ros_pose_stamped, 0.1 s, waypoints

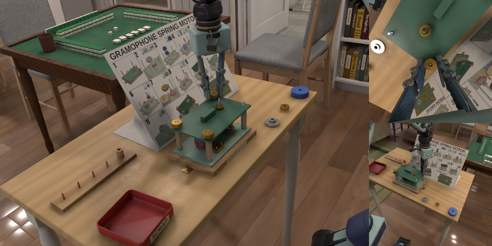R 506 -191 124, 0 -1 -100, 78 62 -1, 25. Camera 189 698 611, 36 -77 -53, -92 -37 -10
pose: {position: {x: 0.5061, y: -0.1906, z: 0.1242}, orientation: {x: 0.435, y: 0.901, z: -0.008, w: 0.001}}
gripper: {position: 0.0252}

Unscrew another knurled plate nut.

pose: {position: {x: 0.5062, y: -0.1895, z: 0.1221}, orientation: {x: 0.293, y: 0.956, z: -0.004, w: -0.001}}
gripper: {position: 0.0374}
